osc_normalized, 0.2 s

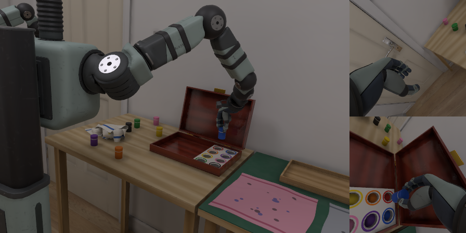R 496 -405 114, 0 0 -100, 78 63 0, 22, tips 13 22 104, 21 56 105, 5 57 105, -9 36 47. L 439 383 260, 0 0 -100, -98 20 0, 36, tips 13 -15 104, 18 -64 105, 4 -64 105, -10 -64 102. Base. Camera -525 -651 470, 87 39 -30, 43 -90 8

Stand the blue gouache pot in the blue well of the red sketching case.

[0.011, -0.219, -0.097, 0.001, 0.003, 0.064, 0.82, 0.000, 0.000, 0.000, 0.000, 0.000, 0.000, 0.000, 0.000, 0.000, 0.000, 0.000, 0.000, -0.001, -0.003, 0.001, 0.000, 0.000, 0.000, 0.09, 0.000, 0.000, 0.000, 0.000, 0.000, 0.000, 0.000, 0.000, 0.000, 0.000, 0.000, 0.000, 0.000, 0.000, 0.000]
